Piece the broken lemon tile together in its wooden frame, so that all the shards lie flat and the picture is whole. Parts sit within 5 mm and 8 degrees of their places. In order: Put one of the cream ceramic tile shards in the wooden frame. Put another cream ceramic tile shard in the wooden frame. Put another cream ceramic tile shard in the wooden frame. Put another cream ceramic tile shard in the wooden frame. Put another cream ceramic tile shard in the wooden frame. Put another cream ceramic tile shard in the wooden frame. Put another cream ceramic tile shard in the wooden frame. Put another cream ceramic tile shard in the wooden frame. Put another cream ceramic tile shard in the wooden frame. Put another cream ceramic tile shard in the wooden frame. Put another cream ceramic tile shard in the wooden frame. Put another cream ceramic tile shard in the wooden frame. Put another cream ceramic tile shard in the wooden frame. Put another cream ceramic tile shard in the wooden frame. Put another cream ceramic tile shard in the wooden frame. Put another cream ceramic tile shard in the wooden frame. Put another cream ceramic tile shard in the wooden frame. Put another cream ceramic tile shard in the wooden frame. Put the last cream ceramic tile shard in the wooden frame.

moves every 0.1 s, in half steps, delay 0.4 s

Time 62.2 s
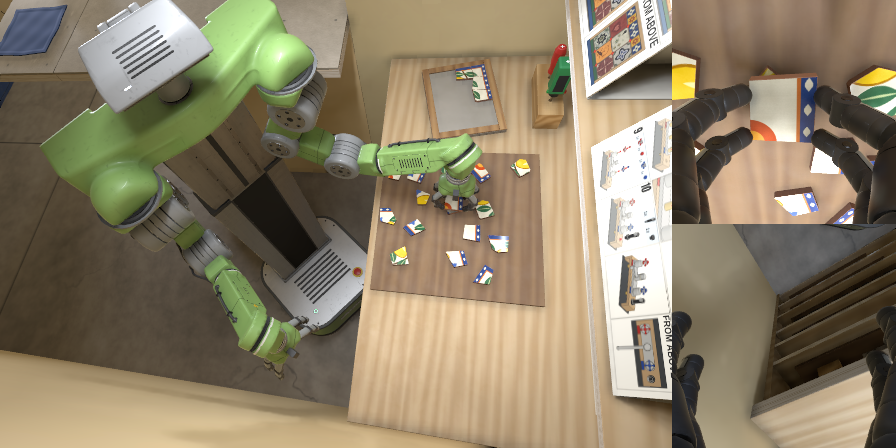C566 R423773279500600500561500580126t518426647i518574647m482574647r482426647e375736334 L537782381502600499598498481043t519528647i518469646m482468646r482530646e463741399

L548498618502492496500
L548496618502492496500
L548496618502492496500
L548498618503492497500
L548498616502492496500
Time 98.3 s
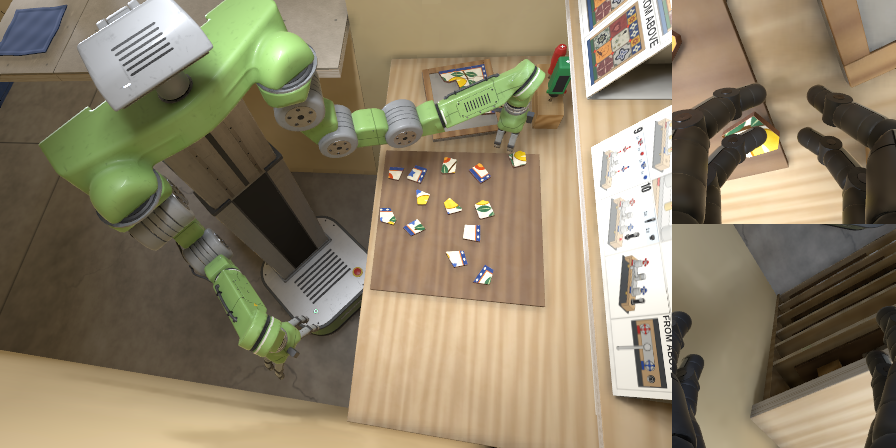C566 R423773280500600500561500580126t518426647i518574647m482574647r482426647e375736334 L580782425503600500550498587040t518529648i518474648m482474648r482525648e502731413

L512498477499554502500m500499500
L507496483500538500500
L504496491500520500500
hold
hold
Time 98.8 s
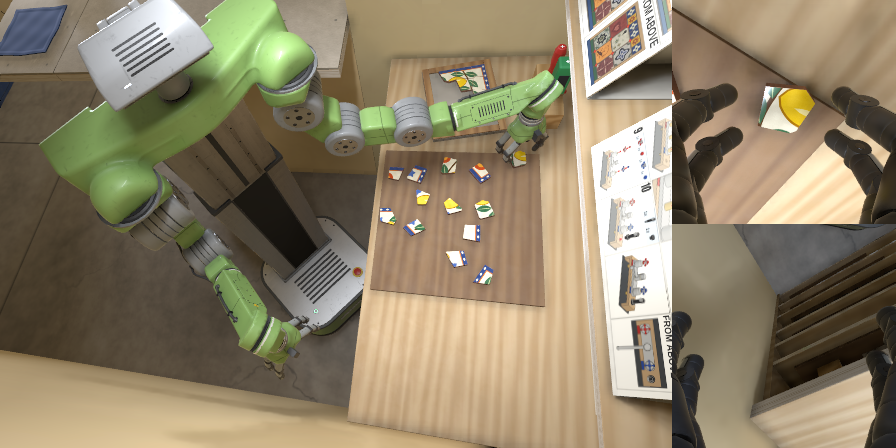C566 R423773280500600500561500580126t518426647i518574647m482574647r482426647e375736334 L586782416501600500594499533067t518541647i518459647m482460647r482541647e508725409

L496498500
hold
Lt500495500i500505500m500506500r500495500
hold
Lr500495500
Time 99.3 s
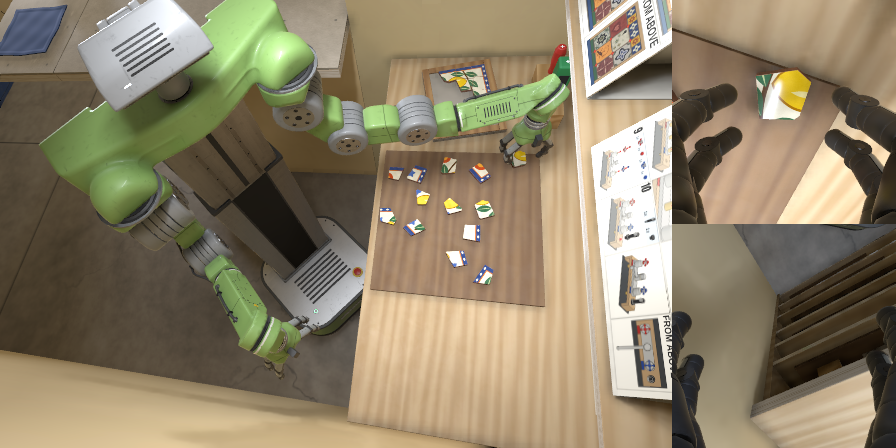C566 R423773280500600500561500580126t518426647i518574647m482574647r482426647e375736334 L587782413500600500599500516067t518541647i518459647m482459647r482541647e510723408

Lm500503500r500495500
Lr500495500
hold
Lr500496500
Lr500496500
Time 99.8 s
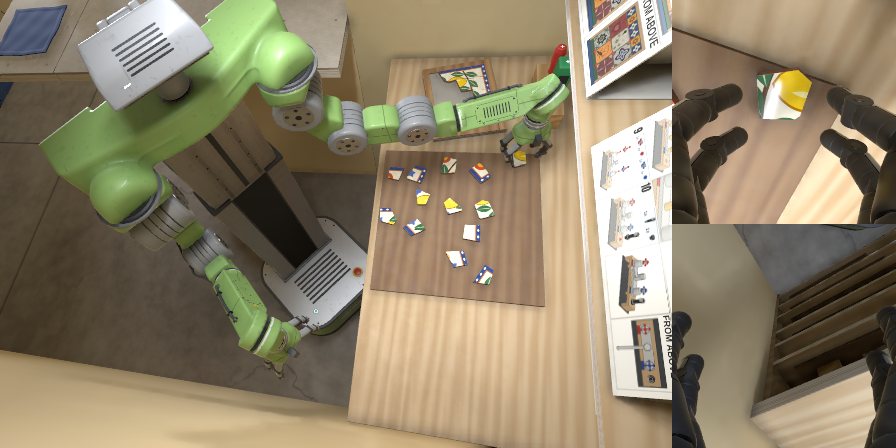C566 R423773280500600500561500580126t518426647i518574647m482574647r482426647e375736334 L587782413500600500599500516058t518537647i518463647m482464647r482537647e510723408

Lr500496500
Lr500497500
hold
hold
L495522502
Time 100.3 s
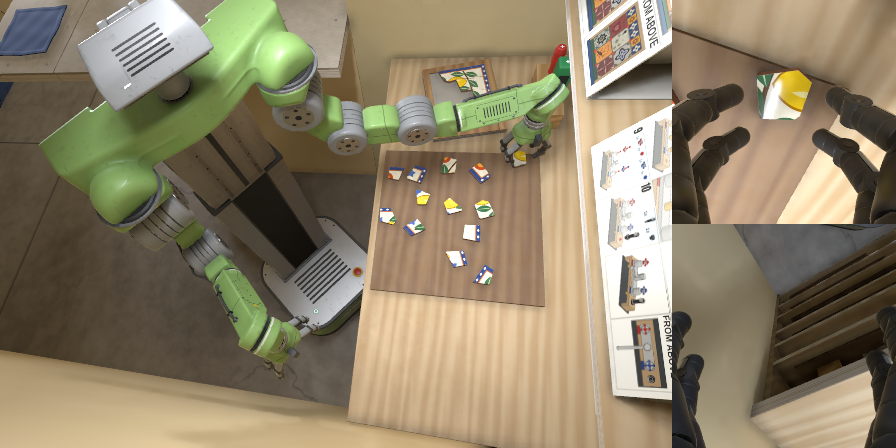C566 R423773280500600500561500580126t518426647i518574647m482574647r482426647e375736334 L587782413500600500599500516057t518537647i518464647m482465647r482530647e510723408

L495544502501502498500
L497540503
L497524501
hold
hold
hold
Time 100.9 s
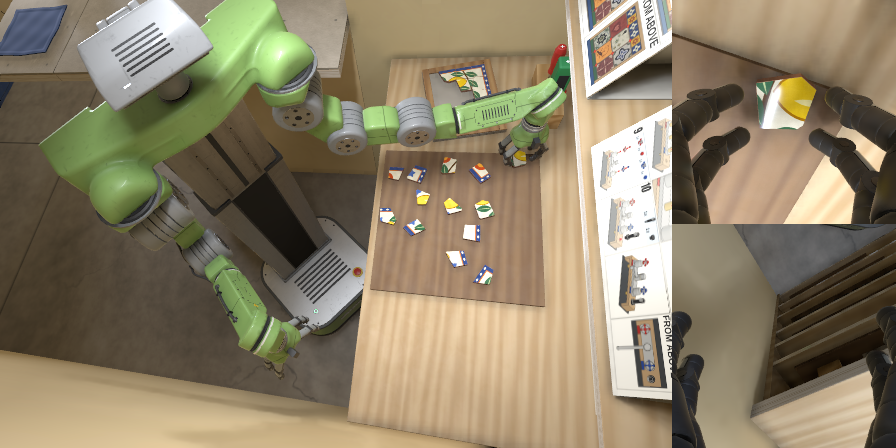C566 R423773280500600500561500580126t518426647i518574647m482574647r482426647e375736334 L587787413500600500599500516057t518536647i518464647m482466647r482528647e510725408

hold
Lt500497500i500503500m500503500r500497500
Lt500495500i500505500m500505500r500495500
Lt500495500r500495500
Lt500495500i500505500m500505500r500495500
Lt500495500i500505500m500505500r500495500
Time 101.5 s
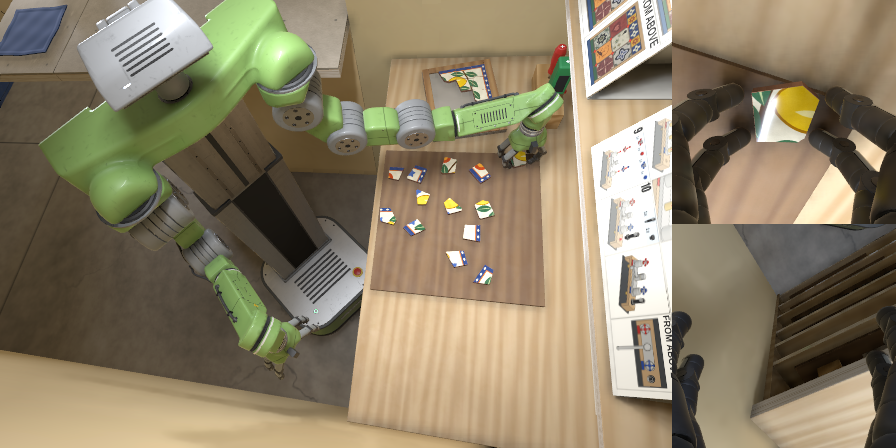C566 R423773280500600500561500580126t518426647i518574647m482574647r482426647e375736334 L587790414500600500599500515057t518536647i518464647m482466647r482528647e510727408

Lt500498500i500505500m500501500r500498500
Lt500497499i500504499m500504499r500496499
Lt500494498i500509498m500510498r500491497
Lt500490497i500514496m500515496r500486495
L498486499
L497472503500496500500
L490460518499478497500i500513497
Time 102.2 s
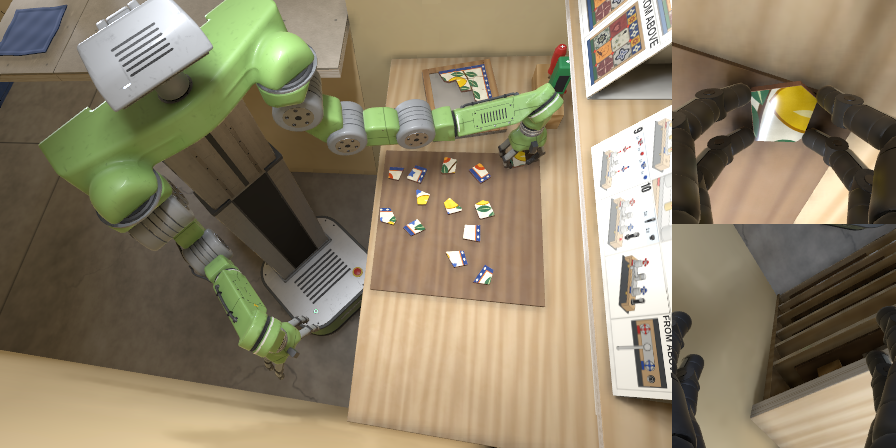C566 R423773280500600500561500580126t518426647i518574647m482574647r482426647e375736334 L587790414500600500599500515045t518530647i518469647m482470647r482523647e510727408

L480458533499454497500
L473470549499432497500
L468486560499418497500
L466496564499412497500
L467498562497410497500
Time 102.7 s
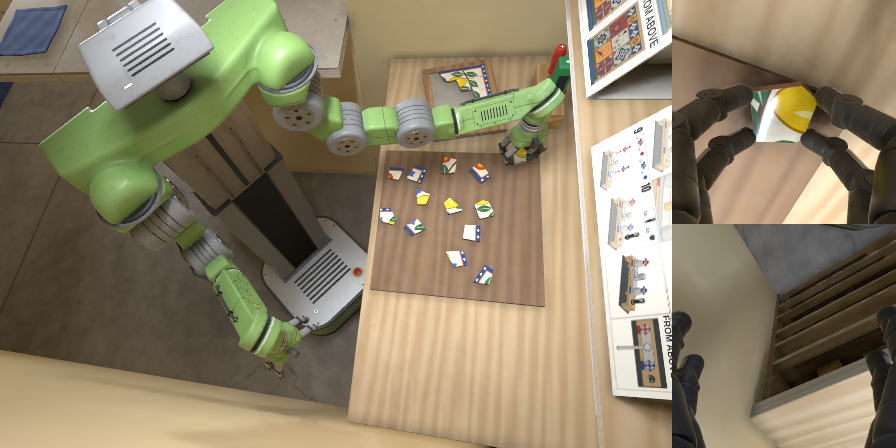C566 R423773279500600500561500580126t518426647i518574647m482574647r482426647e375736334 L586786415501600500598499522043t518529646i518470646m482470646r482521646e508726409

L467500562496410498500
L466500564496410498500
L464498563495410496500
L464498563495412496500
L466498564494412498500
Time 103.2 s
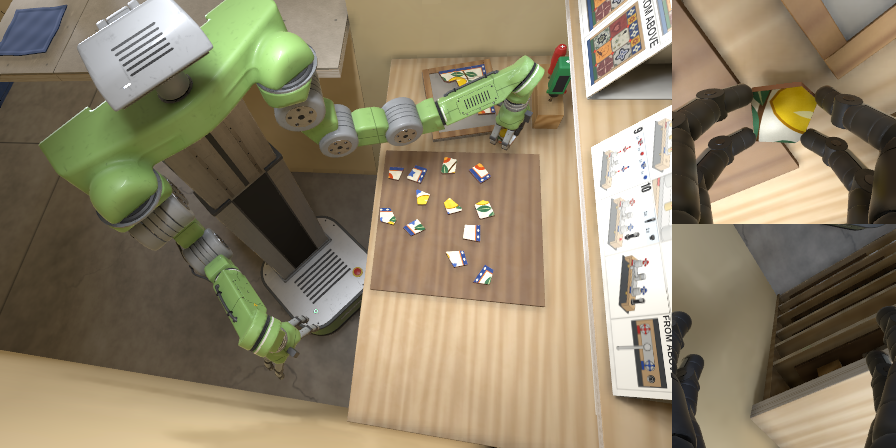C566 R423773280500600500561500580126t518426647i518574647m482574647r482426647e375736334 L578782430504600500556497583043t518529646i518470646m482470646r482521646e501732415

L466498564493410497500
L466498564493410497500
L465498561493412497500e484508523
L465498561493412497500e482506523
L467498562493412497500
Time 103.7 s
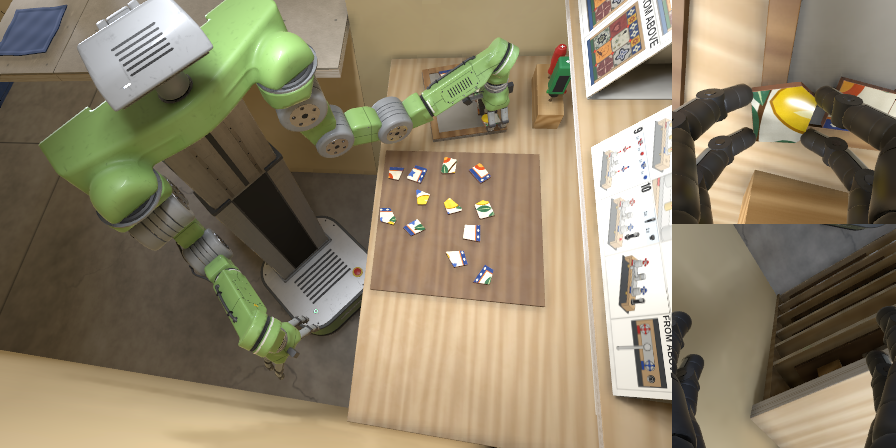C566 R423773280500600500561500580126t518426647i518574647m482574647r482426647e375736334 L570782448508600500475502597043t518529646i518470646m482470646r482521646e494738422

L468500560491414496500
L469500557493420497500
L474506546494436498500
L482510532494456498500
L489508515496476498500
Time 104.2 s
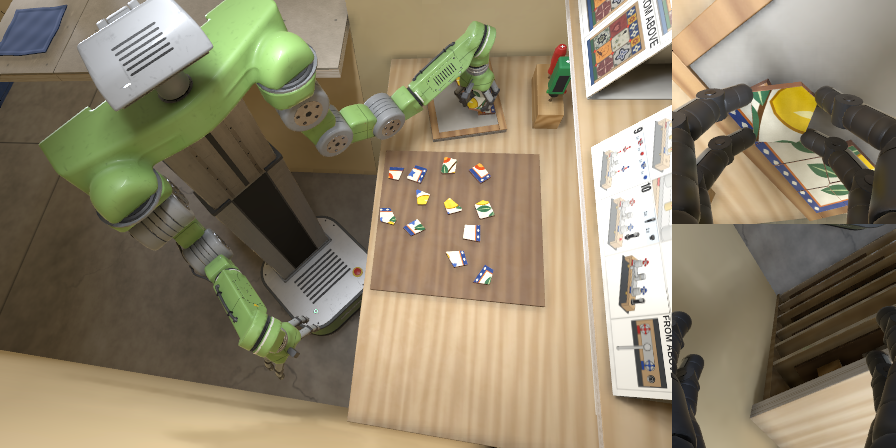C566 R423773280500600500561500580126t518426647i518574647m482574647r482426647e375736334 L561782464511599500411509545043t518529646i518470646m482470646r482521646e489741428

hold
hold
L498498499
L497500501
L497512501
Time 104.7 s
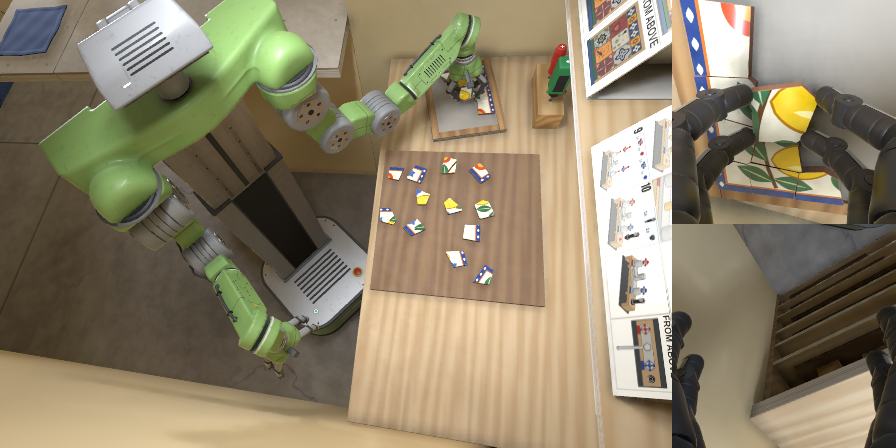C566 R423773280500600500561500580126t518426647i518574647m482574647r482426647e375736334 L556784475513599500401513494043t518529646i518470646m482470646r482521646e487743432

L498522499501502498500
L498516499
L499504502
hold
L499498502
